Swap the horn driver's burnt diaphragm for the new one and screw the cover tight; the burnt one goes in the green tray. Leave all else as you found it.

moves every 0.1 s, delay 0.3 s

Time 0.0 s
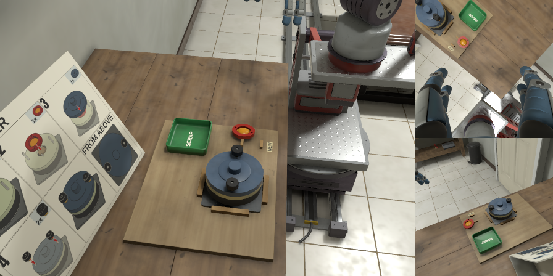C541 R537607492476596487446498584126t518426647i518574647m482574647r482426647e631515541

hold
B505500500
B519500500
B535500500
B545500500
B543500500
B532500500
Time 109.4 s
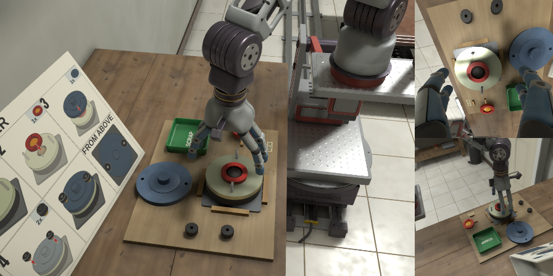C541 R508647407500600500404500526126t519428647i518572647m482571647r482429647e563536464

hold
hold
Rt500503500i500497500m500497500r500503500
R499501500t500507500i500494500m500494500r500507500
R499502500t500510500i500491500m500491500r500510500
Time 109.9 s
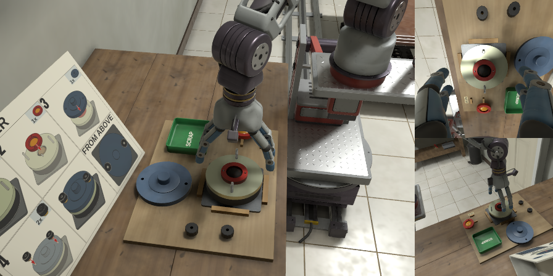C541 R511647406500600500401500516126t519429647i518572647m482571647r482429647e565535464

R500503500t500510500i500490500m500490500r500510500
R500504500t500508500i500489500m500489500r500510500
R500504500t500506500i500490500m500489500r500511500
R500505500t500505500i500490500m500489500r500511500
R500505500t500505500i500489500m500489500r500511500
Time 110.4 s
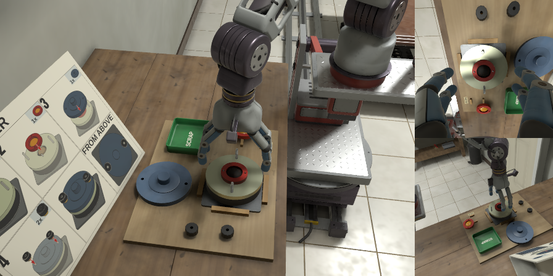C541 R511648406500600500401500516108t519439647i518562647m482562647r482439647e565535464

R500506500t500506500i500489500m500489500r500511500
R499506500t500507500i500489500m500489500r500511500
R499506500t500508500i500491500m500496500r500504500
R500506500t500509500i500496500m500495500r500505500
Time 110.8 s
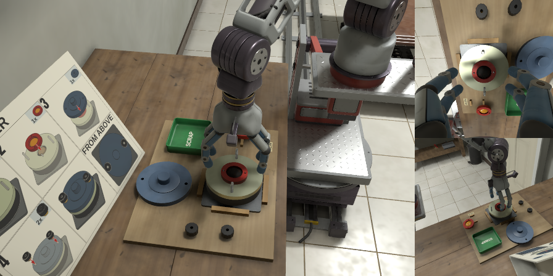C541 R511649406500600500401500516088t519446647i518550647m482548647r482452647e565536463

R500505500t500509500i500496500
R500506500t500501499i500492499m500492499r500508499
R500505500t500518496i500469492m500469492r500531492
R500506500t500502500i500500499m500500499r500499500
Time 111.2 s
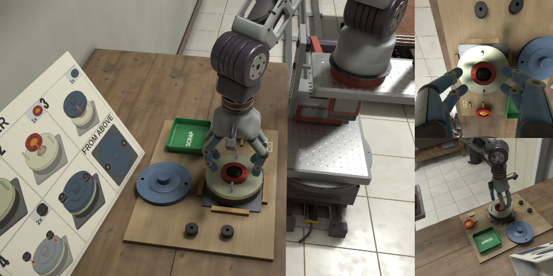C541 R511652406500600500401500516068t519456647i518539647m482540647r482460647e564537462

R500506500t500501500i500508501m500507501r500493501
R500506500r500484503
R500505500m500508501
R500505500
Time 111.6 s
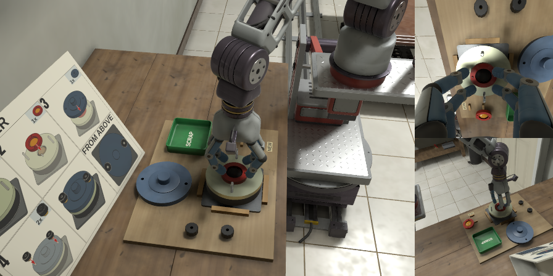C541 R511654406500600500401500516036t518469645i518521644m482521643r482479644e563538462

R500505500
R500504500
R500503500
R500502500
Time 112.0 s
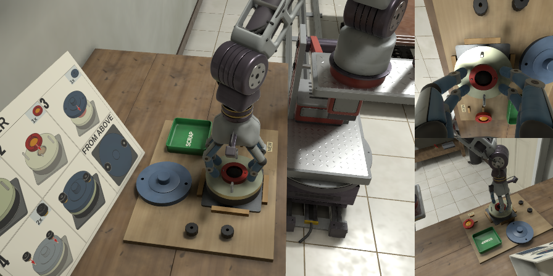C541 R511656406500600500401500516058t518463646i518537647m482537646r482464647e562539461

R500502500
R500503500
hold
hold
